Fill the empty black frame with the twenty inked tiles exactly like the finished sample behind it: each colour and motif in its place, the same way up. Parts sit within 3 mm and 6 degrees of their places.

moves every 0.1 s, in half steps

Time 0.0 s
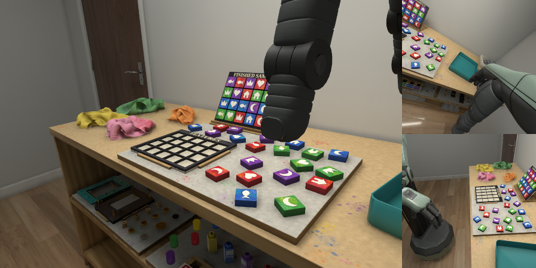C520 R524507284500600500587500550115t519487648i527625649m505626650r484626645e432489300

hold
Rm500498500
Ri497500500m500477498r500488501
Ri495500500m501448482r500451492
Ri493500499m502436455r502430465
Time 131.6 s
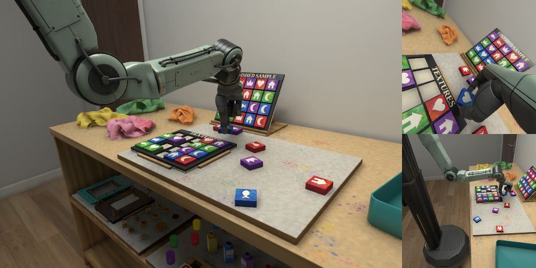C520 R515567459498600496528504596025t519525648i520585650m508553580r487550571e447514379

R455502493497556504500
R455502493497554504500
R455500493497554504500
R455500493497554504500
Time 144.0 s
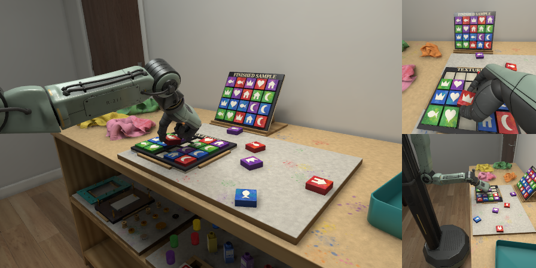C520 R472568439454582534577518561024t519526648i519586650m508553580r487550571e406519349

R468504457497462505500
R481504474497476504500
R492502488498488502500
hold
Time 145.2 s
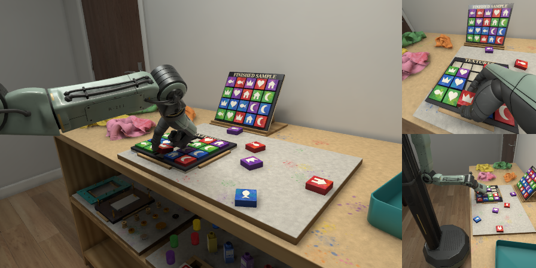C520 R468572433448581525567521571024t519526648i519586650m508553580r487550571e406519350

R502506500
R504504499
R502506498
R498508500
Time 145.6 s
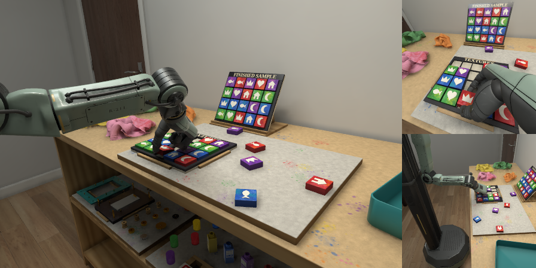C520 R468573433448581526567521571024t519526648i519586650m508553580r487550571e406519350

R498506500
hold
hold
Rt501504500i501496500
Rt500501500i500499500
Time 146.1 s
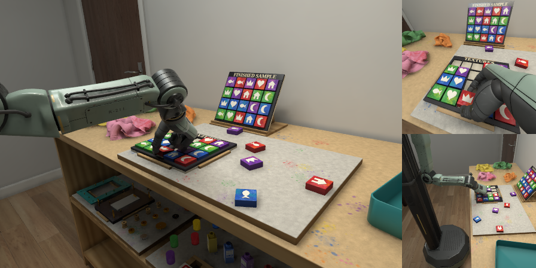C520 R468574433448581526567521571025t520526649i520586650m508553580r487550571e406519350

Rt500499500i500501500
hold
Rt500499500i500501500
Rt500499500i500501500
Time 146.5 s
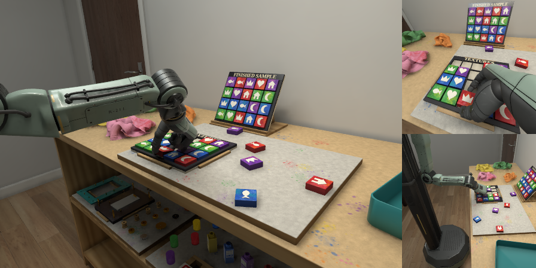C520 R468574433448581525567521571027t519524649i519588650m508553580r487550571e406519350

Rt500498500i500502500
hold
Ri500502500m500500504r500499504
Rm500500507r500499506
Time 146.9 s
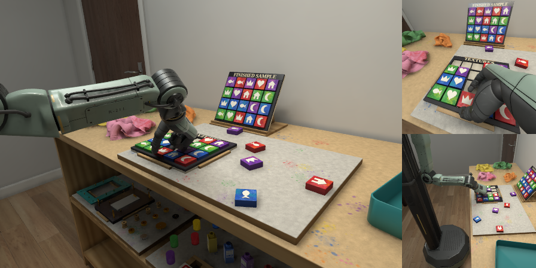C520 R468574433448581525567521571029t519523649i519590650m508553582r487549574e406519350

Rt500499500m500500507r500499506
R500492500t500498500i500502500m500500505r500499504
R500484500t500498500
R503476496
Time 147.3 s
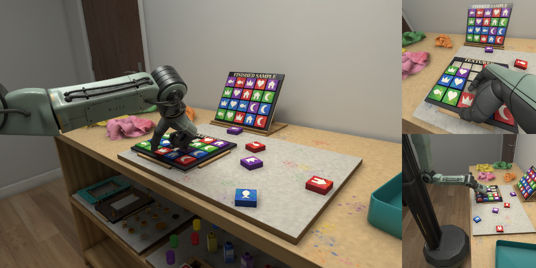C520 R468571433448581525567521571032t519521649i519592650m508553589r487548579e406519350

R510472490m499500501r500500501
R535480470
R563490454m500500501
R596496442
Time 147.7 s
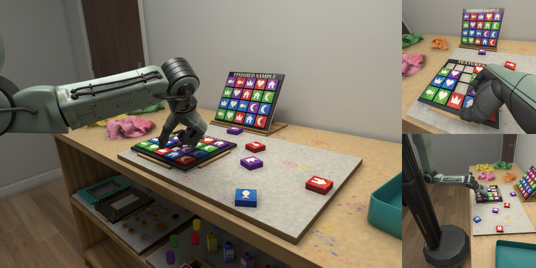C520 R478568425448581526568521571032t519521649i519592650m508552590r487548580e409520353

R620498435498504500500
R625500428494516491500
R615500420488528481500
R587498404479546473500
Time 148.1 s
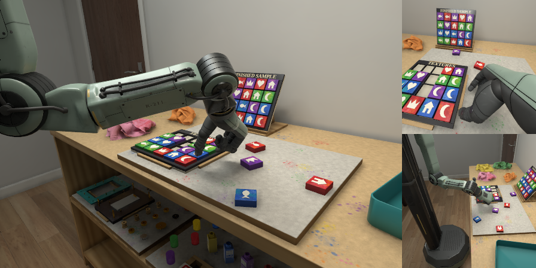C520 R505568409460587529580518558033t519521649i519592650m508552590r487548580e421520358

R559496392472560470500
R533498388465564470500
R521500388463562474500
R521502396464558478500
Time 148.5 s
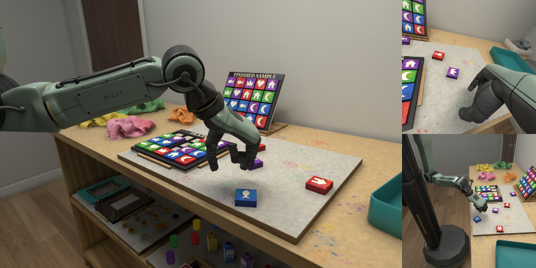C520 R514568384490598518599508511033t519521649i519592650m508552590r487548580e407520356

R527506410465552483500
R527506430470542488500
R523506458479528494500
R515504479486516497500
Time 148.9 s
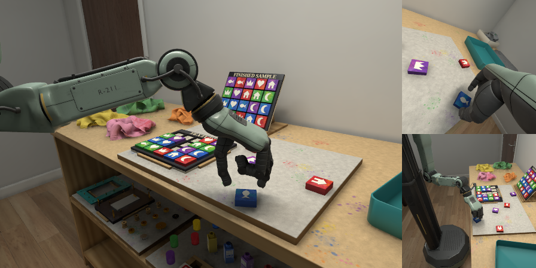C520 R519569370499600502599501483033t519521649i519592650m508552590r487548580e404519355

hold
hold
R500500500
hold
hold
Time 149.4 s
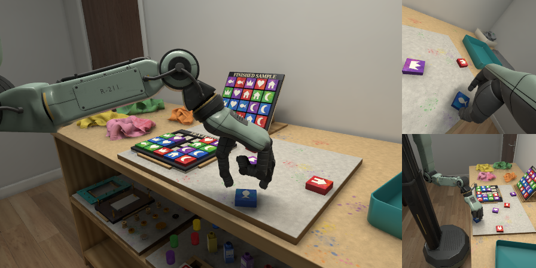C520 R520569370500600500598500482033t519521649i519592650m508552590r487548580e405519355

R500516500
R500530500
R500532500
R500526500t500502500i500498500
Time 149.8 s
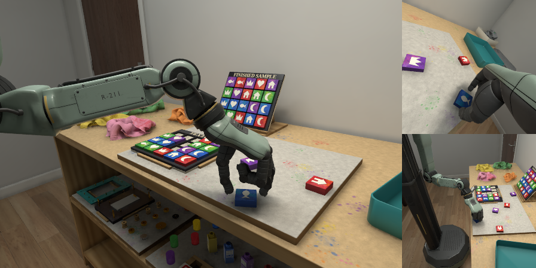C520 R520574370500600500598500482033t519521649i519592650m508552590r487548580e405519355

R500518500t500505500i500495500
R500510500i500495500
Rt500504500i500495500
Rt500501500i500498500
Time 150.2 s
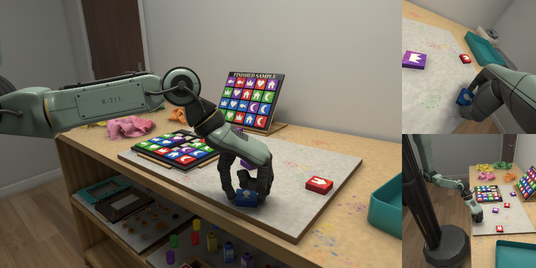C520 R520577370500600500598500482026t519525649i520587650m508552590r487548580e405519355

Rt500504499i500494499m500500497r500500497
R500498500m500499496r500500496
R500488500t501505499i501494499
R500476502m500500496r500500496
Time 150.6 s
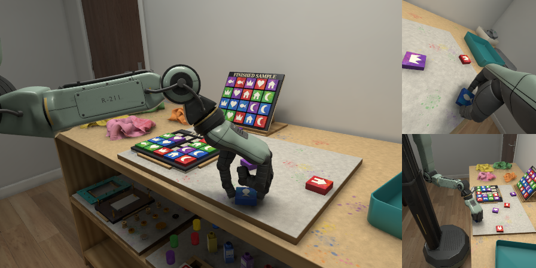C520 R520575370500600500598500482024t520525648i520586650m508552586r487548576e405519355

R497462505500496500500m500500496
R491458512500490502500t500505499m500500496r500501497
R480468537499472506500
R466484566498452512500m500501498r499501498
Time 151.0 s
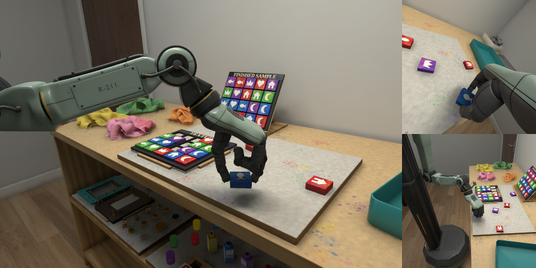C520 R516568375497600499600503497024t520526648i520586650m508552581r487549572e404519354

R450494594495434515500
R438498610492422517500
R433500619491418514500
R432502621491422512500
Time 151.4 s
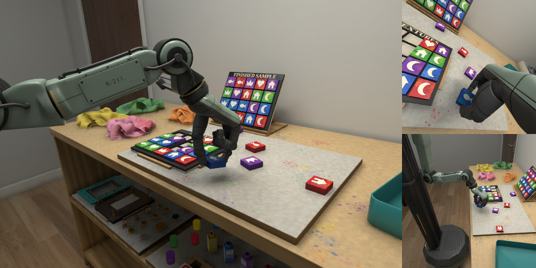C520 R502567399491599487585515551025t520526648i520586650m508553580r486550571e406519352

R435502615492442511500
R439500608494462507500
R440500604499478506500
R440500600501490504500
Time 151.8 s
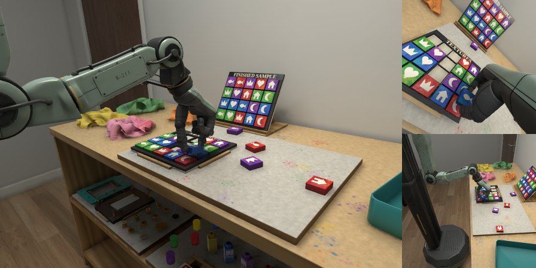C520 R489567422491597479568521570025t520526648i520586650m508553580r486550571e413520353

R441502598
R441504596
R450504584
R468504557
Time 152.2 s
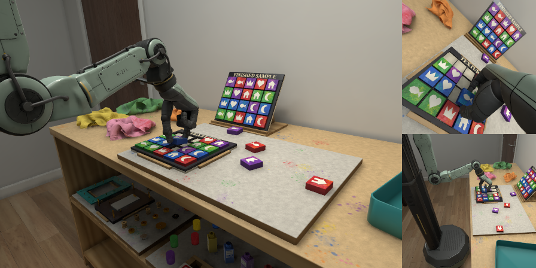C520 R477568441491597479568521571025t520526648i520586650m508553580r486550571e418520357

R484504529
R494502511
hold
R500500500502500500500
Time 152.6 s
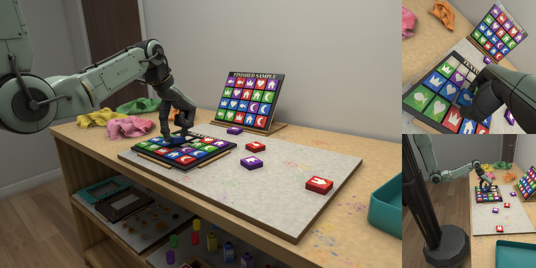C520 R476568443490598480568521571025t520526648i520586650m508553580r486550571e419520358

hold
R500504500
R500514498
R500522498
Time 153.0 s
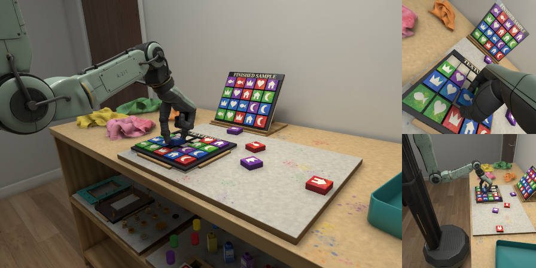C520 R476570443490598480568521571025t520526648i520586650m508553580r486550571e419520358

R500518498
R500510500
R500506502
R499504504
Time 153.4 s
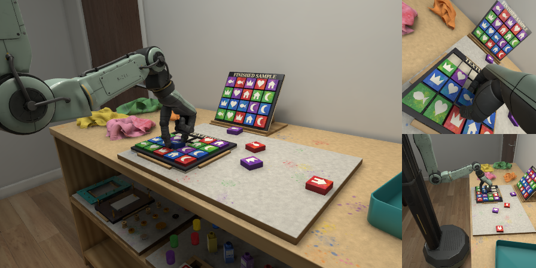C520 R476573443490598480568521571025t520526648i520586650m508553580r486550571e419520358

R500504502
R500504500
hold
hold
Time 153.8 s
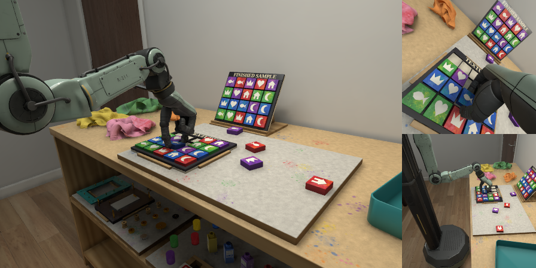C520 R476573443490598481568521571025t519525648i520586650m508553580r486550571e419520358

R498500500i500496500
Rt500502500i500498500
Rt500499500i501500500
Ri500500499
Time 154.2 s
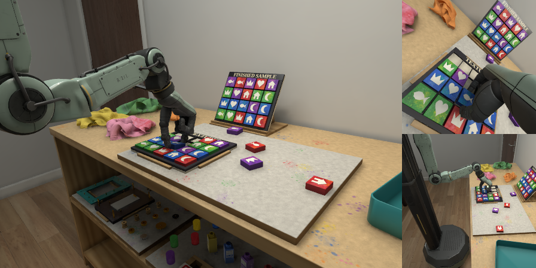C520 R475573443490598481568521571026t519524648i520587650m508553580r486550571e418520357

Rt500499500i500501500
Rt500499500i500501500
Rt500498500i500502500
hold
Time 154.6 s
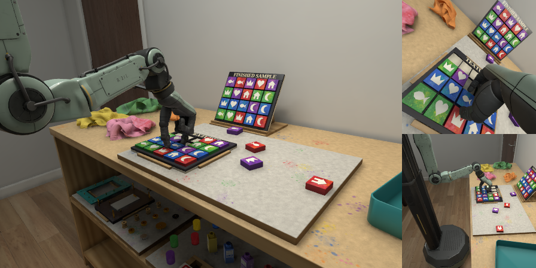C520 R475573443490598481568521571028t519523648i520588650m508553580r486550571e418520357

Rt500499500m500500504r500499504
R500494500t500498500i500503500m500499506r500499506
R502486500i500503500m500500507r501499506
R504478499500502500500r501500504
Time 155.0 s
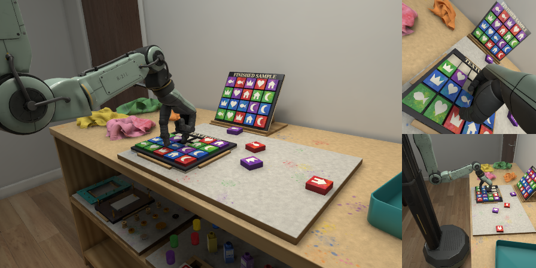C520 R476571443490598481568521571031t519521648i520591650m508552587r487548577e418520357

R509474494500506500500m500500503r500500503
R529480477500516498500
R553488460503528496500
R575496442505538497500
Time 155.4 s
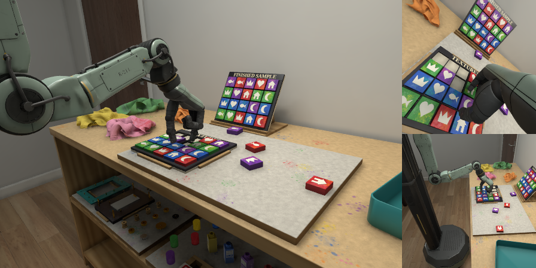C520 R484567437489598484578518559032t519521648i520592650m508552589r486548580e418520357

R592498431505548497500
R599500425503554495500
R602500423504554493500
R602500423504554493500
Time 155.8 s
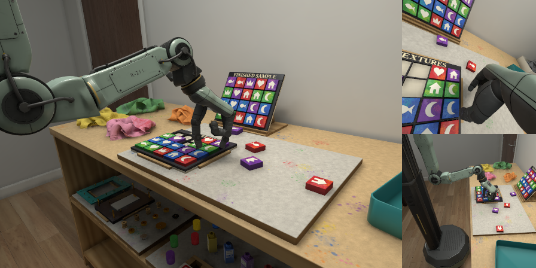C520 R506567421487599493596515525032t519521648i520592650m508552589r486548580e420520358

R604500421502554492500
R604500421500554490500
R604498423500554490500
R601500425498554489500
